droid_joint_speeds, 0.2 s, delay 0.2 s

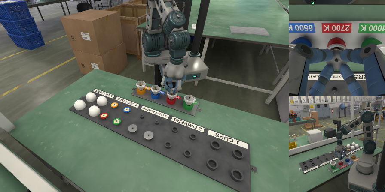R joints 91 -107 3 129 0 48 3, 331 -86 96, 0 0 -100, 97 23 0, 24, tips 0 -22 155, 22 0 156, 0 21 156, -22 0 155. Torso joints 538. Base. Camera 926 -264 575, -75 3 -66, 7 100 -3

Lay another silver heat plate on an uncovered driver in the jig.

[-0.01, 0.00, 0.03, 0.01, 0.00, -0.04, 0.00, 0.94, 0.000, 0.000, 0.000, 0.000, 0.000, 0.000, 0.000, 0.000, 0.000, 0.000, 0.000, 0.000, 0.000, 0.000, 0.000, 0.00]
